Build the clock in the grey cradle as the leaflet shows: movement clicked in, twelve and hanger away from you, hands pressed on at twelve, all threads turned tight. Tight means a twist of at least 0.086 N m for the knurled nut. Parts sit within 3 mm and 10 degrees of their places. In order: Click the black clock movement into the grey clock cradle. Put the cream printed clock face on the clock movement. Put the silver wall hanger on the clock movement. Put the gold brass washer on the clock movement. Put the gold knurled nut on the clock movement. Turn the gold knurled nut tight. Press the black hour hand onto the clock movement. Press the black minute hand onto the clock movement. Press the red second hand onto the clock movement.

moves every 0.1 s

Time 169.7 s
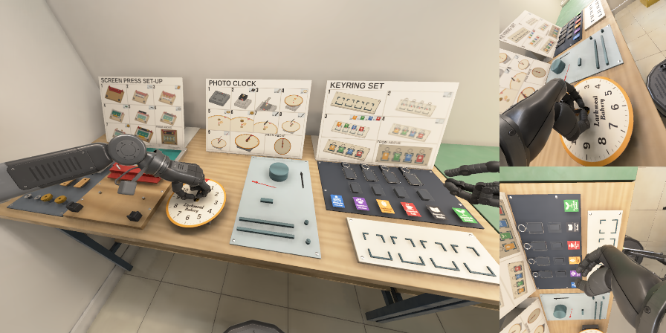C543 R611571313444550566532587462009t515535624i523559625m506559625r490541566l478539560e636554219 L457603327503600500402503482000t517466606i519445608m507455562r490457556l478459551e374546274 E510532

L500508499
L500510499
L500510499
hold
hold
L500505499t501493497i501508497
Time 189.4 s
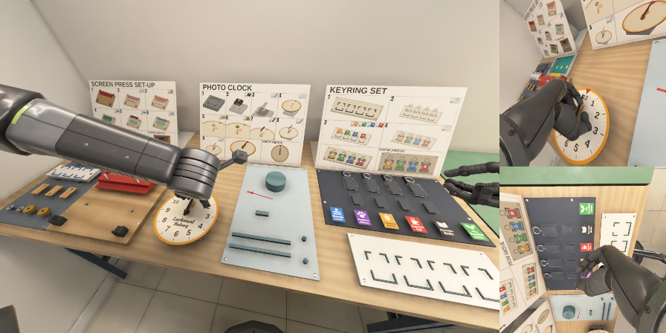C543 R611572313444550566532587462009t515535624i523559625m506559625r490541566l478539560e635554219 L464596323498600502554503416008t518469607i518436608m506457574r490460566l479461560e408515293 E510532

L542503522500545499500e499506504
L542504522501545499500e499509505
L544506523501546499500e499512507
L544508523500546499500e500513508
L542509522500544499500e502513509
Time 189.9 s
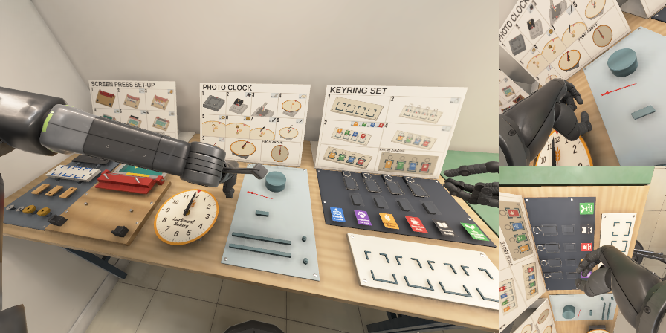C543 R610572313444550566532587462009t515535624i523559625m506559625r490541566l478539560e635554219 L486599334499600502482502402008t518469607i518436608m506457574r490460566l479461560e409519296 E510532

L538511520501541498500e506514510
L531513516501532498500
L521516512500520498500
L512515507500509499500
L505510503
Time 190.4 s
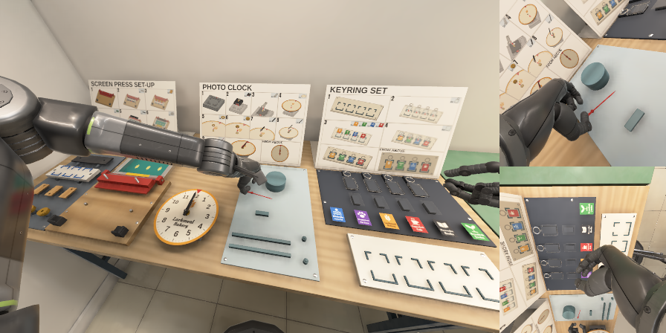C543 R610572312444550566532587462009t515535624i523559625m506559625r490541566l478539560e635554218 L498606340501600502446502416008t518469607i518436608m506457574r490460566l479461560e413525301 E510532

hold
hold
L499499499
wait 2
L499506499500501499500
L499512499
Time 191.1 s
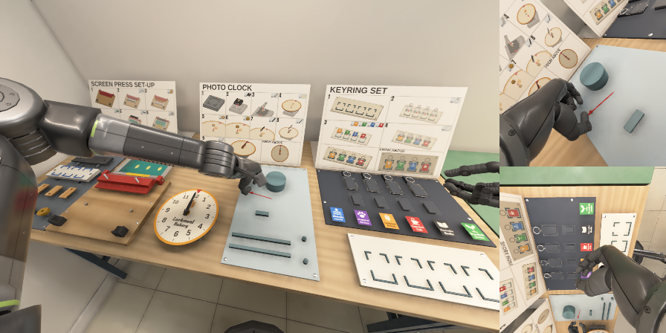C543 R610572312444550566532587462009t515535624i523559625m506559625r490541566l478539560e635554218 L498607340502600503446503416008t518469607i518436608m506457574r490460566l479461560e413526302 E510532

L499515499
L499513500
L499510499
L499507499
L499504499
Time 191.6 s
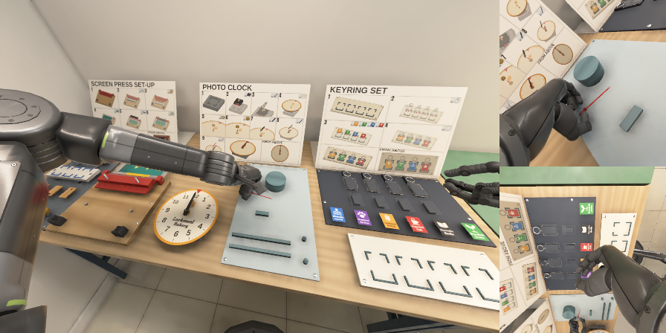C543 R610572312444550566532587462009t515535624i523559625m506559625r490541566l478539560e635554218 L498614340502600502445503416008t518469607i518436608m506457574r490460566l479461560e413531303 E510532

hold
hold
hold
Lt499495500i500505500
hold
Lt500496500i501505500
